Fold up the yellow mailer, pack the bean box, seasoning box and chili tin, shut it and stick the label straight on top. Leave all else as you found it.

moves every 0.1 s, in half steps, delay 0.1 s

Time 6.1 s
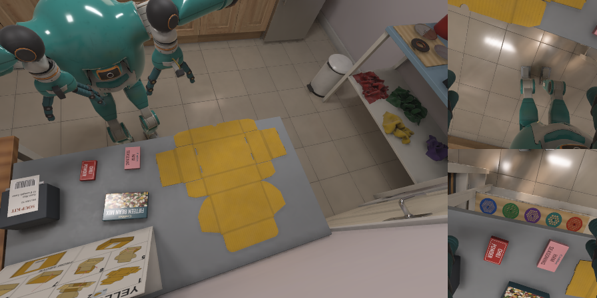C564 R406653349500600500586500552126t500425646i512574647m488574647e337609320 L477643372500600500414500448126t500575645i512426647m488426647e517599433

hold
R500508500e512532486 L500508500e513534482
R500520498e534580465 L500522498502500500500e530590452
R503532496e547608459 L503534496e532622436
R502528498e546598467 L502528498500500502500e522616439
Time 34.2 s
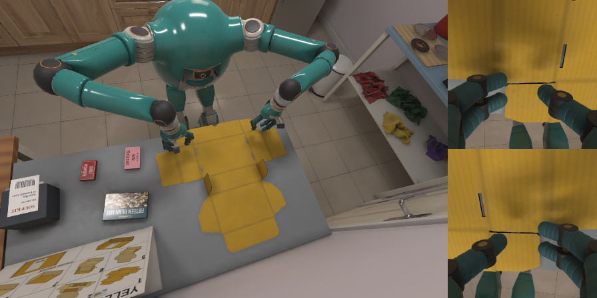C564 R483690342514599504406515470030t500476646i512524647m488524647e402627355 L566691369486599494406485469030t500524646i512477647m488477647e627639424

R489530533499498506500 L491532533
R496526514 L496526514502502498500
R499518504 L499516504
hold
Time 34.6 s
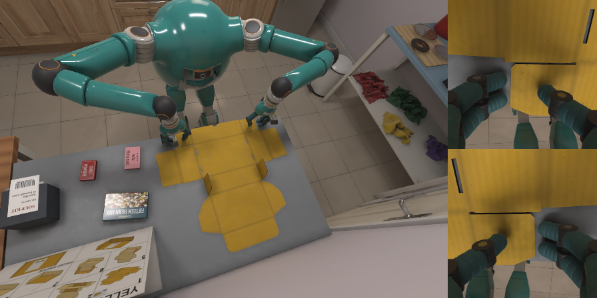C564 R482695346511599503406512469030t500476646i512523646m488523646e401628354 L565696373489599496405488470030t500524646i512477646m488478646e627640425

L498506500
hold
hold
R508504503 L490504496500500498500m500499501
R516504504500500502500 L481504495
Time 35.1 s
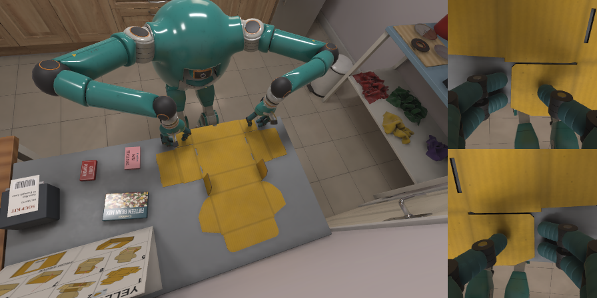C564 R482695346511599503406512469030t500476646i512523646m488523646e402628354 L564696373490599496405489470030t500524646i512477646m488478646e627640424

R517504505 L481504493
R514504502i500500501 L487504494502500500500
R512504502 L489504494
R510504502i500496500m500497500 L490504496500500502500i500503500
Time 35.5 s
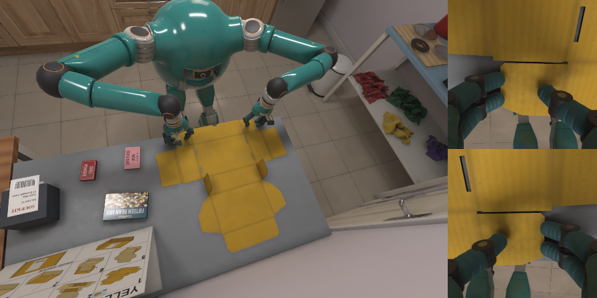C564 R484695347509600503405510469034t500476646i512527647m488527647e405628353 L562696373491600497405491469034t500524646i512473647m488473648e625641420

Rm500495500 L492504497m500505500
R506504501502500498500i500493499m500494499 Li500506499m500506499
R508500501500500502500m500493499 L494500497500500500500i500507499m500507499
R508496501499500504500i500492499m500492499 L492496497501500496500i500508499m500508498
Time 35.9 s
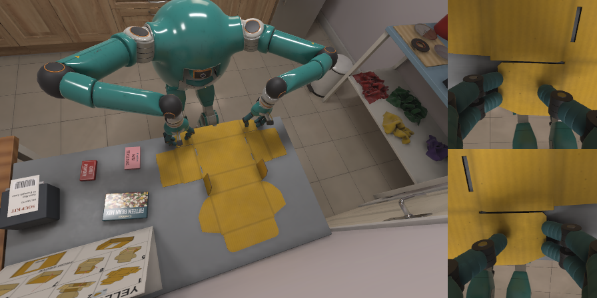C564 R485695347508600502405508470033t500476646i512526647m488526647e406628352 L561696372492600497405491469034t500524646i512473647m488473648e625641420

R508494501499500504500i500492499 L492494497501500496500m500508498
R508490501499500504500i500491498m500491498 L492490497501500496500i500509498m500509498
R510490502497500506500i500490498 L490490496503500492500i500510498m500510498e487488480
R510488502496498510500i500489497m500490497 L488488496504502490500i500510497m500511497e482484475
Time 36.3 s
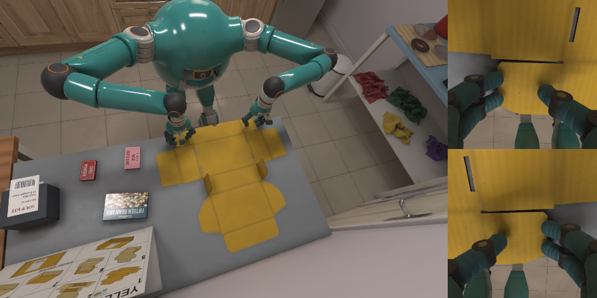C564 R485693347501600500405502470033t500476646i512527648m488527648e409626351 L561694372499600500405499469034t500524646i512473648m488473648e622639416

R512484502m500489497 L488484496501502494500i500511497
R514480504i500488497m500488497e512486500 L488480496i500512497m500512497
R517474505500500502500i500487496m500488496 L485476494500500498500i500512496m500512496
R519476505497500504500m500487496 L481476493501500496500i500513496m500513496
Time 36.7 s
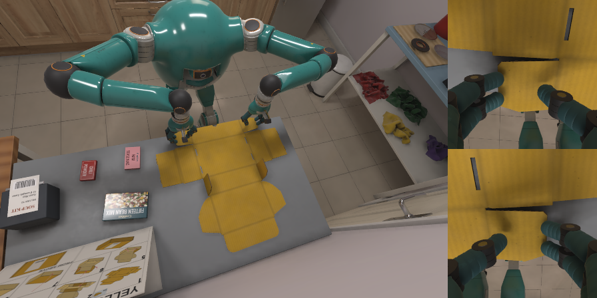C564 R486689348498600499405497470033t500476646i512526648m488526648e413623350 L560690372503600501405503469033t500524646i512474648m488474647e620636413

R517486505500500502500i500486496m500487496 L483486493m500513496
R510496502i500486496m500486496 L490496496i500513496m500513496
R494498497504498488500i500486496m500486496 L506498501496500512500m500514496
R479498493506500477500i500486496 L521496505495500521500i500513496
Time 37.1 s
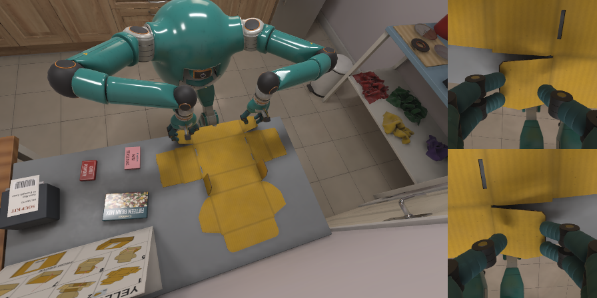C564 R486687348498600500405498469029t500476646i512522646m488522646e413623351 L560688372502600500405502469029t500524646i512478646m488478646e620635413

R469508489509500469500i500489496m500489496 L525494506494500523500m500511497
R465520489511500465500i500496498m500496498 L523492506495500519500i500503500m500503500
R469528491512500463500i500507502m500507502 L510486502494500515500i500493503m500493503
R481528495510500463500i500510504m500510504 L490482496494500513500i500491503m500490503
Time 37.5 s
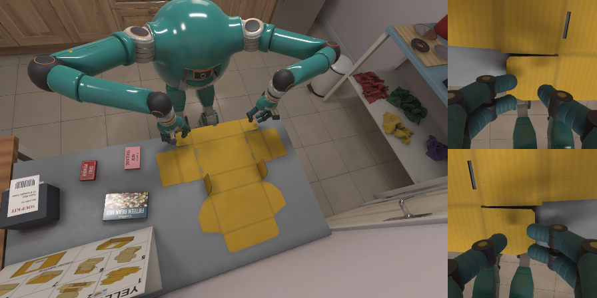C564 R480691346526596508408528471023t500476646i512516644m488516644e394629359 L563685373486599495406485469024t500524646i512483645m488483645e626636424

R488522496512500463500i500509503 L455494487496500514500i500492502
R492516497511500465500 L425510476498500514500
R496510497505500479500m500502500 L411526472498500512500
L417538475496500510500e467520440
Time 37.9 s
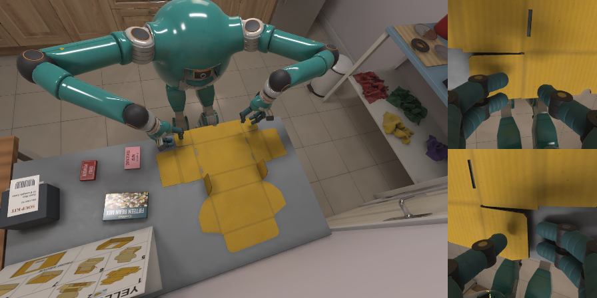C564 R479694345544588514416547473028t500476646i512522646m488522647e385632366 L549687368478597493408477470029t500524646i512478646m488478646e622639415

L446540484
L475534492
Ri500502501m500502501 L490526498
L498520500
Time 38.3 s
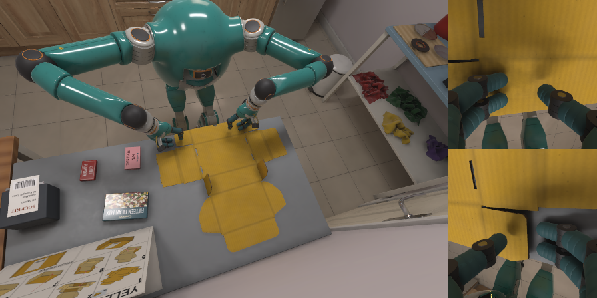C564 R479694345545588514416547473029t500476646i512522646m488522646e385632367 L541695366476597492408474470029t500524646i512478646m488478646e619643409

L500512500
hold
R498502500 Li500498501m500498501
Rm500502500
R500502500 Li500497502m500497502
R506502501
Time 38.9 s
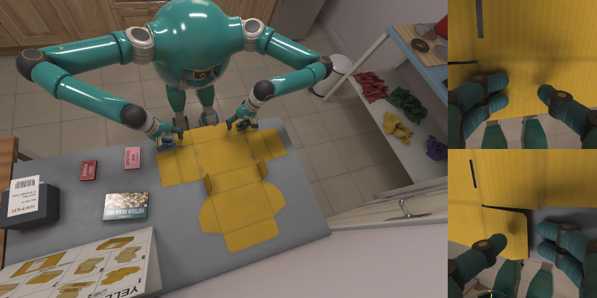C564 R479694346544588514416547473029t500476646i512522647m488523646e385632367 L541695366476597492408475470029t500524646i512479646m488479646e619643409

R514502502i500502500 Lm500496502
R516502502 Li500496502
R514502502
R510498502 Lm500496502
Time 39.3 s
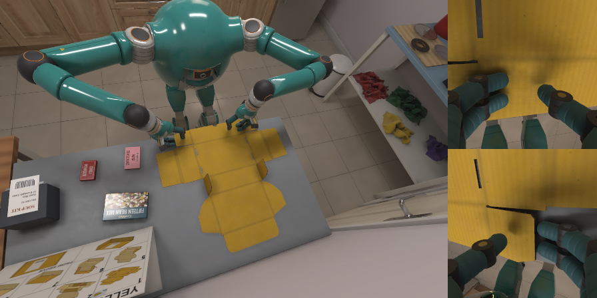C564 R482694346544589514416546473030t500476646i512524646m488524646e386632365 L541695366476597492408475470029t500524646i512478646m488478646e619643409

R506492501
R506486499 Lm500495502
R508482499m500499500 Li500496501
R512476502503500496500i500499500 Li500495501
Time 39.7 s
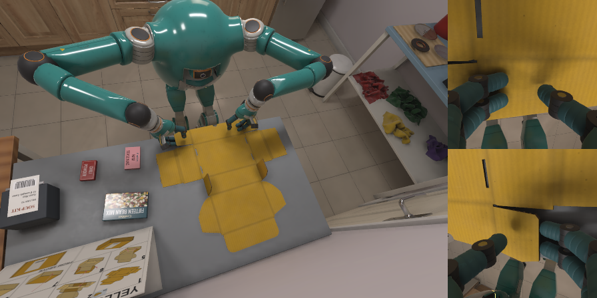C564 R483690347545588514416547473032t500476646i512525647m488525647e387632364 L541695366476597492408475470029t500524646i512478647m488478647e619643409

R516470502i500498500m500498500e502486500
R518468503501500494500m500497500
R521468505501500492500i500497500
R527470506m500497500 Lm500495501
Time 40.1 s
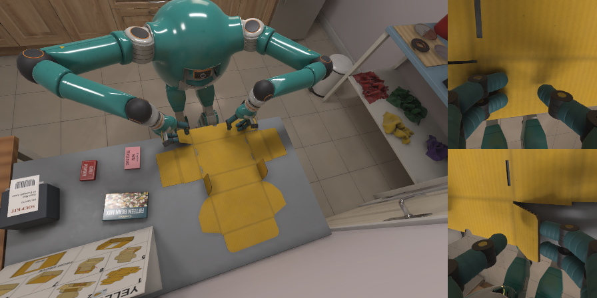C564 R486684348548586515418551473031t500476646i512524647m488524647e388630364 L541695366476597492408475470029t500524646i512478647m488478647e619643409

R535476509
R545488513499500506500i500498500
R552498514496500512500 Lm500494502
R556502515 Li500495502
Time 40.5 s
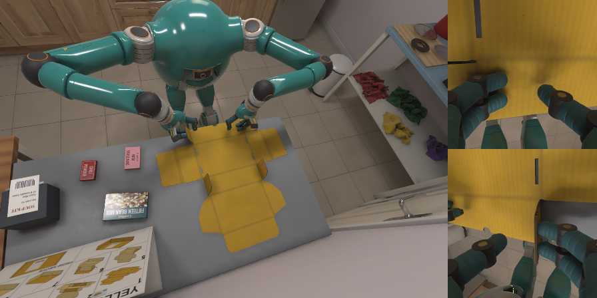C564 R497681351544589514416546472029t500476646i512522647m488523647e396628358 L541695366476597492408475470030t500524646i512477646m488477646e618643409

R554504515500500500500
R547514513504500490500m500499499e527502482
R541522512507500483500i500499499
R533528511508500477500m500500499
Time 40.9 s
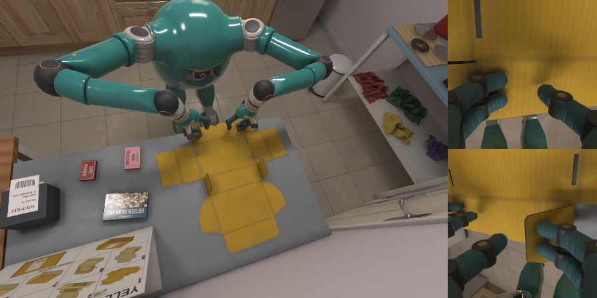C564 R507684354551584517420554474029t500476646i512522647m488521646e403629353 L541695366476597492408474470030t500524646i512477647m488477646e618643409

R525532508508500473500m500501500
R516530502508500473500
R510528502506500477500i500501500 L504508501
R506524501504502484500 L512492504499500504500
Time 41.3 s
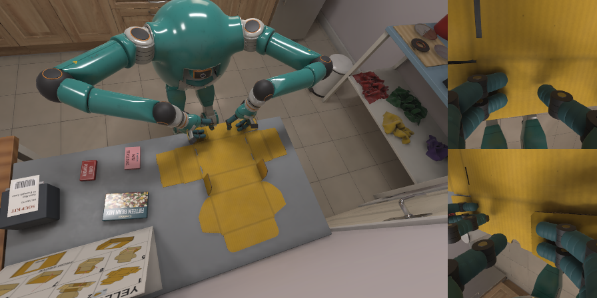C564 R511690355566572521431569477029t500476646i512522646m488522646e399636353 L541695366476597492408474470031t500524646i512477647m488477647e619643409

R502518500503500492500m500501501 L525474508498500510500
R500512500i500502501 L554468516496500514500i500499500m500499500
R502508502500500500500i500504502m500505502 L583476523496500516500i500503499m500503499
Ri500506502 L597488527495500517500m500504499
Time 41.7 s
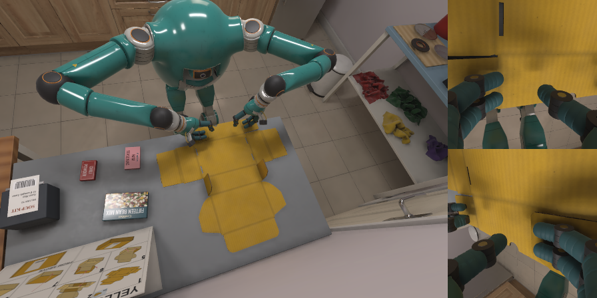C564 R511691355567571521433571478025t500476646i512519645m488519645e398638354 L552689369467594489411466471034t500524646i512474648m488473648e627641424

R502508502i500507502m500507502 L593500527495500517500i500503499
Ri500507502m500508502 L566514520496500516500m500502499
Ri500508503m500509503 L539524510496500514500
Ri500509503 L518526503
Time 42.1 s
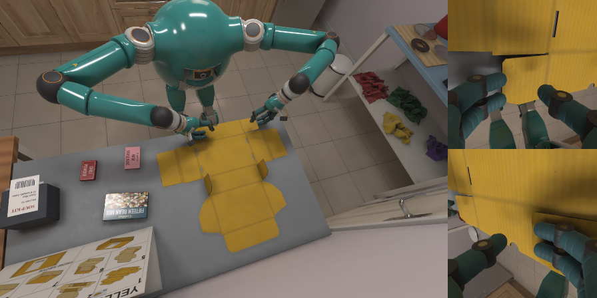C564 R511691355567571521433571478026t500476646i512519645m488519646e398638354 L566692374456589486416454472031t500524646i512476647m488477647e633640445

Rm500510503 L504524501
Ri500510503m500511502 L498516500
R500510500
Ri500511503m500512502
